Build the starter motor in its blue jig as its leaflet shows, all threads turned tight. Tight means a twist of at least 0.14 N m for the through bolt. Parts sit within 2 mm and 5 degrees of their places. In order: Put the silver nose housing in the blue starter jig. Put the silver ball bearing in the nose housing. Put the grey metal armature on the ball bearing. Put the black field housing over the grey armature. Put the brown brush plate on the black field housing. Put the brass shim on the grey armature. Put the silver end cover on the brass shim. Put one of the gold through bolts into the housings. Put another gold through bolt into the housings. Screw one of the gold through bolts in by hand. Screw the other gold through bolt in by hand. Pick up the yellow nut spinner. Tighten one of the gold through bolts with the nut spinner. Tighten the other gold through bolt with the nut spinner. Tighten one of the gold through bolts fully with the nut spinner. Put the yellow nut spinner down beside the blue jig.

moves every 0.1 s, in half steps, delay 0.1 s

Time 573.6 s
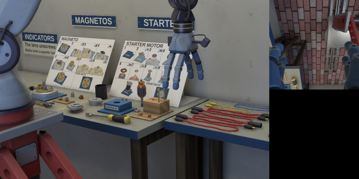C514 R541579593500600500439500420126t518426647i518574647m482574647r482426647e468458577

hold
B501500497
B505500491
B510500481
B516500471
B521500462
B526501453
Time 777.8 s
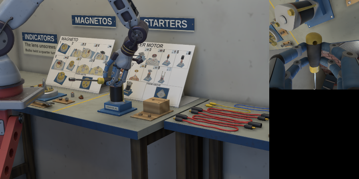C514 R476599710448578534541558430026t519479646i518521646m482519645r482481646e456475667

R507438541569456493500
R511436538572460489500
R514436534572464487500
R515434531575468483500
R517434530574470478500
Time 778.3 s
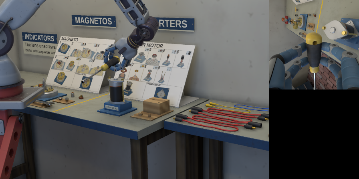C514 R478584720439558554562578487026t519479646i518521646m482519645r482481646e458476665

R521434525575474476500
R523432521574478474500
R525432517574482471500
R524434515575484468500
R525438510573488469500
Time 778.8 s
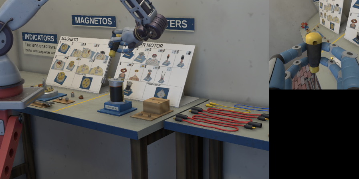C514 R483564727435529570574544551026t519479646i518521646m482519645r482481646e461479663

R525446505567492471500
R517462501550496477500
R510480501531498485500
R506494501515500493500
R503498501506500498500
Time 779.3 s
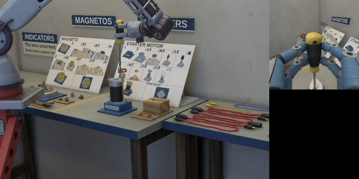C514 R488553728435510575576502565026t519479646i518521646m482519645r482481646e463481662

hold
hold
R500502500
hold
hold
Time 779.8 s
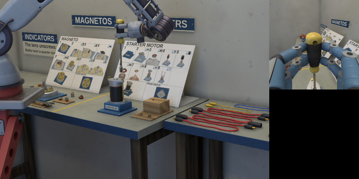C514 R488553728435509575576501565026t519479646i518521646m482519645r482481646e464482662

hold
R499508498500502496500
R496518498498502494500
R495524496498502494500t499532483i500455472m500457475r500543473
R496524498498502497500
R499514498
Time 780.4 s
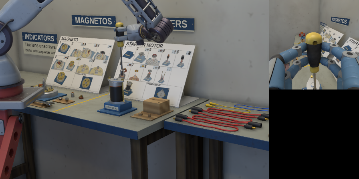C514 R488558727436512576577499564026t518479646i518521646m482519645r482481646e464482661

R500506500
hold
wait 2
R500500500
R497502499
R497504499
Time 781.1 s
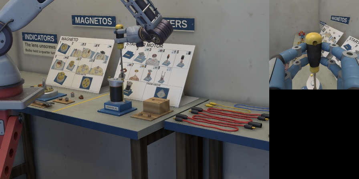C514 R487559727437513576577499564026t518479646i518521646m482519645r482481646e464482662

R500506500
R500506500
R500506500
R499504498500504500500
R500504500500508500500
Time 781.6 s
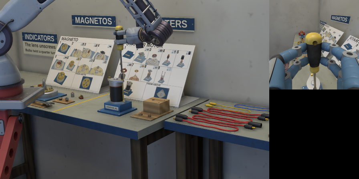C514 R487560727437513577577499563026t518479646i518521646m482519646r482481646e465483662

R499504498500512500500
R499506498500516500500
R498504497500520500500
R496500498500522500500
R494498499499530498500
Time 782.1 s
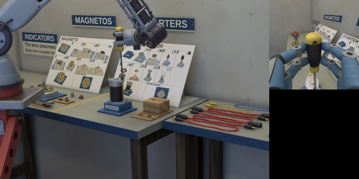C514 R487561727449512585586499551026t518479646i518521646m482519646r482481646e462479659

R494498499499540498500
R493500497500546500500
R493500497500546500500
R493500500500546500500
R493500500500546500500
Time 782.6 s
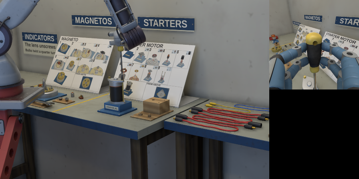C514 R487561727485513598599499515026t518480646i518521646m482519646r482481646e454469656

R493500500500548500500
R493500500500548500500
R494500502500546500500
R494500502499546498500
R495500503500546500500
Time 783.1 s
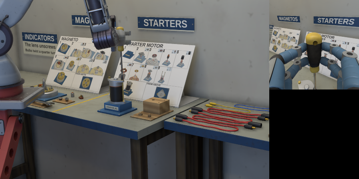C514 R486561727525513596597499475026t518480646i518521646m482519646r482481646e445462659

R495500503500544500500
R498500501500530500500
R497500499499514498500
hold
hold
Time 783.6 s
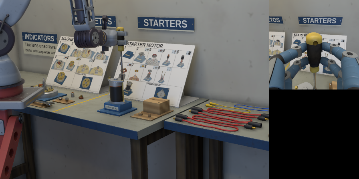C514 R486561727545513588589498455026t518480645i518521646m482519646r482481645e440460664

R502500499500502500500
hold
R500500500
hold
R501500502499492498500
R501500502499486498500
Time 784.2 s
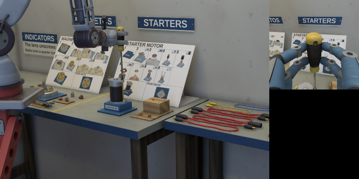C514 R486561727545513588589499455026t518480645i518521646m482520646r482481645e441461664

R503498501500486500500
R501496502500488500500
R502494499500490500500
R500492500500492500500
R502490499
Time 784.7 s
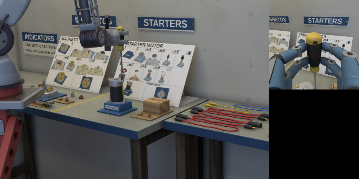C514 R486561728535513593594499465025t518480646i518521646m482520646r482481646e442461661

R501488502502496499500
R500482507503494498500
R499474517503488498500
R495460537509474496500
R491452553513458494500
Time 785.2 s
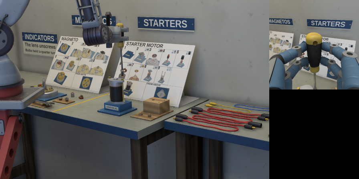C514 R486556730528510595596498472025t518480646i518521646m482520646r482481645e440459660

R484456563515440493500
R471464559513426494500
R466482543507418496500
R462500522498414497500
R470520498488418496500t500532484m500457476
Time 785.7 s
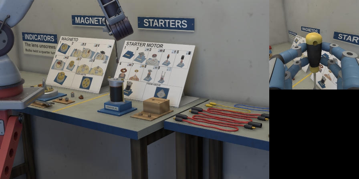C514 R478547744470501595595494530025t518480646i518521646m482520646r482481646e450468665

R479534482481426496500
R490532478483448496500
R496524483489468498500
R498510489494486499500
R499506498497494499500
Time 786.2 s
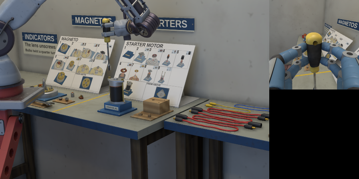C514 R473554739429513569570498572026t518480646i518521646m482520646r482481646e457477670

hold
hold
R500498500
hold
R500500500
R500508500501502502500
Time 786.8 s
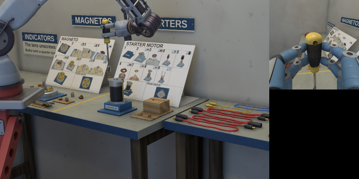C514 R472554739428513568569499573026t518480646i518521646m482520646r482481646e457477670

R502516499
R502520499
R502518499
R500512500
R500506500
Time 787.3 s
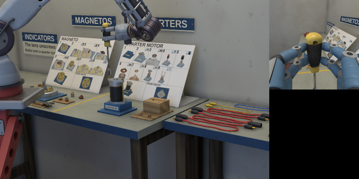C514 R473558739429513569569499572026t518480646i518521646m482520646r482481646e459480671

hold
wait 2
R499502498
R501504497
R501506497
R500506500
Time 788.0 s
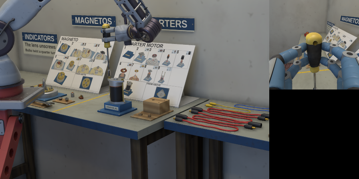C514 R473559739429513569569499572026t518480646i518521646m482520646r482481646e459480671

R500506500
R500506500
R500504500500504500500
R500504500500508500500
R499504498500514500500
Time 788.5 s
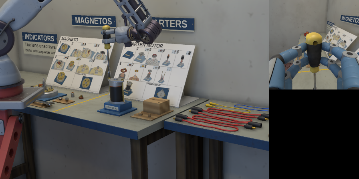C514 R473560739430513570571499571026t518480646i518521646m482520646r482481646e459481671

R499506498500516500500
R496502498500518500500
R496500498500522500500
R495498496500530500500
R495500496500538500500
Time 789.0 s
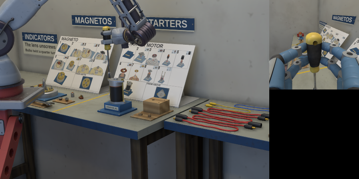C514 R472561739443512581581499558026t518480646i518521646m482520646r482482645e456475667

R493500497500542500500
R493498497500544500500
R494498499500544500500
R494500499500544500500
R493500500500544500500
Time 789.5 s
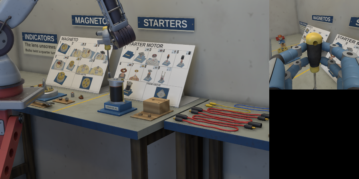C514 R472561739476512596597499524026t518480646i518521646m482520646r482481645e449467664

R492498498500544500500
R493498500500544500500
R494498502500544500500
R494498502500544500500
R496500500500540500500
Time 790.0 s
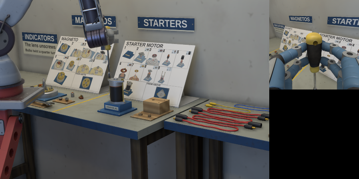C514 R471561739514513598599499486026t518480646i518521646m482520646r482482645e440461668

R497500499500528500500
hold
R500500500500504500500
hold
hold
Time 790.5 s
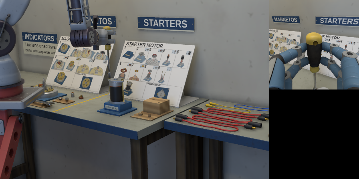C514 R471561739530513595595499470026t518480646i518521646m482520646r482481645e437460670

hold
R501498502500494500500
R501498502500488500500
R503498501500488500500t500531484i499454470m499457475r499542472
R500496500500490500500
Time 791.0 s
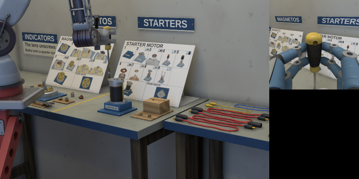C514 R471561739524513596597499476026t518480646i518521646m482520646r482481645e438461669

R500494500500492500500
R500492500500492500500
R500492500500494500500
R502492499500494500500
R503490501500490500500
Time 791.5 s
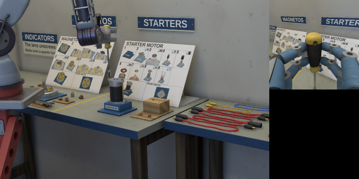C514 R471559739518513598598499482026t519480646i518521646m482520646r482481645e438460667

R504492500498484501500
R506494498498474501500
R507496500500462500500
R508498502500450500500
R508498502500444500500
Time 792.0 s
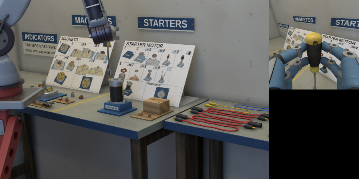C514 R472558739496513599600499504026t519480646i518521646m482520646r482481645e441461664

R509500499500438500500
R508500502500434500500
R508502502500434500500
R508502505500438500500
R506502506500444500500
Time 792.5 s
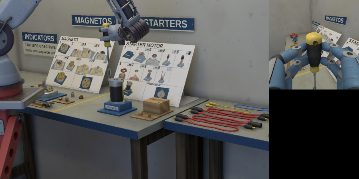C514 R473558739440514579579500561026t519480646i518521646m482520646r482481645e456475668

R503502505500450500500
R502502503500462500500
R502502503501474502500
R501500502503486501500
R501502502
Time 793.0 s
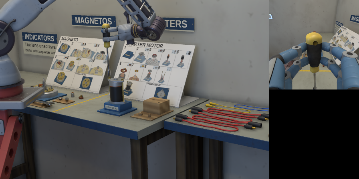C514 R473559739419513557557500582026t519480645i518521646m482520646r482481645e461485675

hold
R501500502500500500500
R500500500
hold
hold
hold
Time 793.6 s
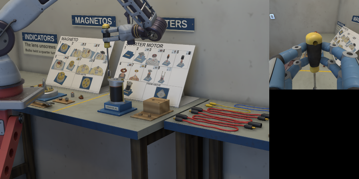C514 R473559739419513557557499582026t519480645i518521646m482520646r482481645e461485675

R503500501
R503502501
R503504501
R500504500
R500506500
R500506500
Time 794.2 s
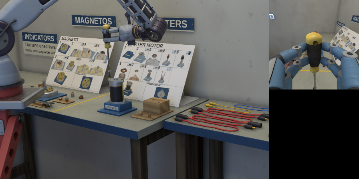C514 R473560739419513557557499582026t519480645i518521646m482520646r482481645e462486675

R500506500500504500500
R499504498500508500500
R498504497500512500500
R499504498500516500500
R499502498500520500500
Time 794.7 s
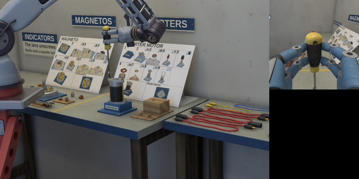C514 R473561739423513563563499577026t519480645i518521646m482520646r482481645e461484673

R498500497500522500500
R495500496500530500500
R495500496500538500500
R494500494499542498500
R495500496499544498500
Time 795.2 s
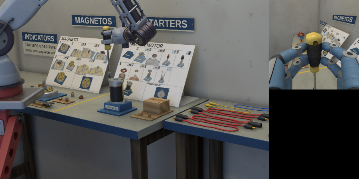C514 R473561739444513582582499557026t519480645i518521646m482520646r482481645e457476668

R493500497500544500500
R495500496500544500500
R493498497500544500500
R494498499500546500500
R493500500500546500500
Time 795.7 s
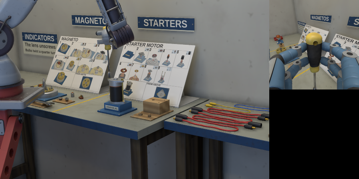C514 R472561739479513597598499521026t519480645i518521646m482520646r482482645e449467664

R494498499500544500500t500530485i499454470m499457475r499543472
R493498500500544500500
R494500502499544498500
R493498500499546498500
R496500500500544500500
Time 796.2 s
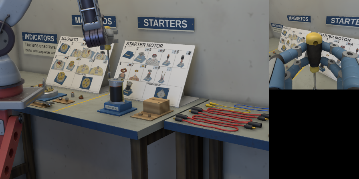C514 R472561739517513598599499483026t519480645i518521646m482520646r482481645e440461667

R497500499500530500500
hold
R502500499500506500500
R500500500
hold
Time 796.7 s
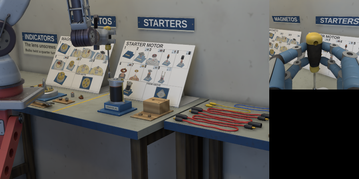C514 R471561739529513595596499470026t519480645i518521646m482520646r482482645e437460670

hold
R501498502499492498500
R501498502499484498500
R503498501500484500500
R501496502500488500500
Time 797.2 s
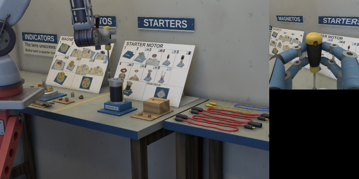C514 R471561739521513597598499479026t519480645i518521646m482520646r482481645e439461668

R502494499500492500500
R500492500500492500500
R500492500500494500500
R501490502500494500500
R502490499500490500500
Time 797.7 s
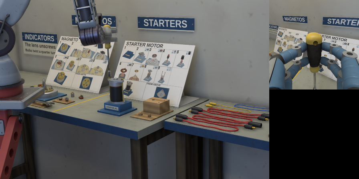C514 R471559739515513598599499485026t519480645i518521646m482520646r482482645e438460666

R503492498500484500500
R506496498500472500500
R507498500500462500500
R510498501500452500500
R507496500500444500500
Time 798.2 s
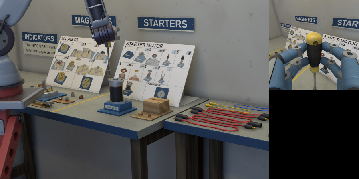C514 R472558739493513599600499507026t519480645i518521646m482520646r482482645e442462664

R508500502499438498500
R508500502499434498500
R509502503500436500500
R508502505498438501500
R506502506498444501500
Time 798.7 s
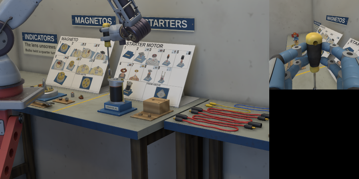C514 R473558739438514577578499563026t519480645i518521646m482520646r482482645e456476668

R503502505500450500500
R502502503503462501500
R500502504501472502500
R501500502500486500500
R501500502500494500500
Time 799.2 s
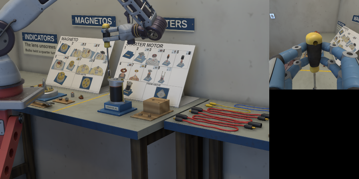C514 R473558739417514555555499583026t519480645i518521646m482520646r482482645e461485675

hold
hold
hold
R501502502
R501504502
R501504502
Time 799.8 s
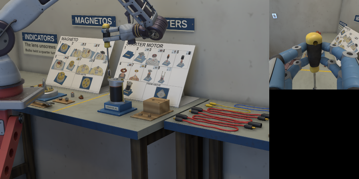C514 R473559740417514554554499584026t519480645i518521646m482520646r482482645e462486676

R500504500
R500506500
R500506500
R500506500500504500500
R499504498500508500500
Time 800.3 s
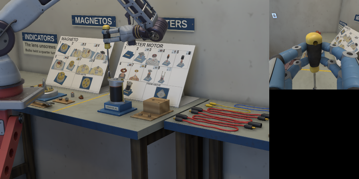C514 R473560740417514554554499584026t519480645i518521646m482520646r482482645e462487676

R499504498500514500500
R499504498500516500500
R498502497500518500500
R498500497500522500500
R497500495500532500500
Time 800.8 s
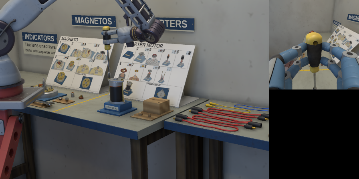C514 R473561740424514563564499577026t519480645i518521646m482520646r482482645e461484673

R497500495500542500500
R494500494500548500500t500530486i500454469
R493498497500550500500
R493498497500550500500
R495498496500546500500
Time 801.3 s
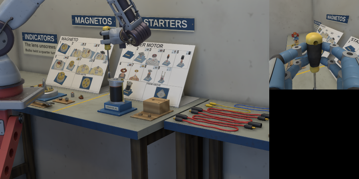C514 R472561739450513586586499550026t519480645i518521646m482520646r482482645e455474667

R498500497499532498500
hold
R500500500500506500500
hold
hold
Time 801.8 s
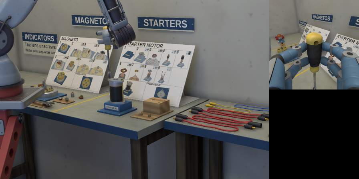C514 R472561739470514594595499531026t519480645i518522646m482520646r482482645e451469664

R501500502500504500500
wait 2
R500498500499496498500
R501498502499488498500
R502500503500484500500
R502500503500484500500
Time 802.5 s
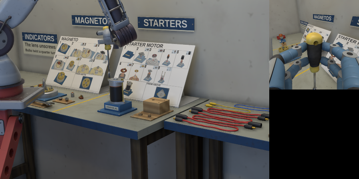C514 R472561739464514592593499536026t519480645i518521646m482520646r482482645e452470665

R503498501500486500500
R502496499500488500500
R500494500500490500500
R500492500500492500500
R501490502500494500500
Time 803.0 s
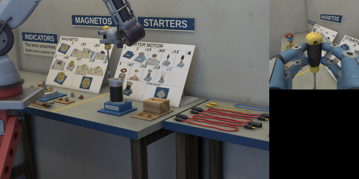C514 R472560739454514588588499547026t519480645i518521646m482520646r482482645e453472666

R501488502500496500500
R503482501502496499500
R511476495502494499500t499529487i500453468m500456474r500542473
R532470484503484501500
R553468471503474501500
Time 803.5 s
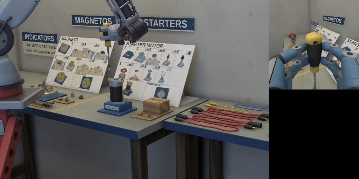C514 R474556739450513585586499551026t519480646i518521646m482520646r482482645e454472665

R563480457502468499500
R560494452499470498500
R546506461497478499500
R527508475498486501500
R510506489
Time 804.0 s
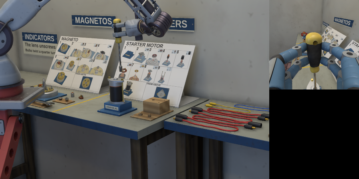C514 R487553729431514571572498570026t518479646i518521646m482520646r482482645e463481663

hold
R500500500
hold
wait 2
R499508498
R499518498
